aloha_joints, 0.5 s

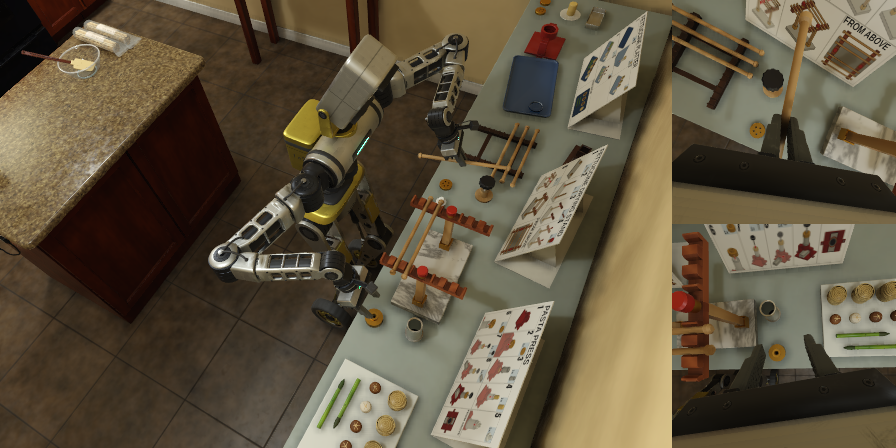R joints 91 108 -82 133 -92 70 17, 338 -389 263, 45 8 -89, 17 -99 0, 55. L joints 100 62 -100 142 -115 88 96, 364 219 224, 43 11 -90, 24 -97 0, 10. Torso joints 458. Base. Camera 633 -856 1572, -33 42 -84, 87 49 -10
[1.740, 1.078, -1.751, 2.487, -2.004, 1.534, 1.672, 0.09, 1.581, 1.881, -1.427, 2.322, -1.597, 1.227, 0.289, 0.50, 0.458, 0.000, 0.000, 0.000]

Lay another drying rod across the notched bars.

[1.862, 0.809, -1.610, 2.463, -1.749, 1.404, 1.316, 0.00, 1.580, 1.881, -1.431, 2.321, -1.599, 1.222, 0.288, 0.50, 0.459, 0.000, 0.000, 0.000]
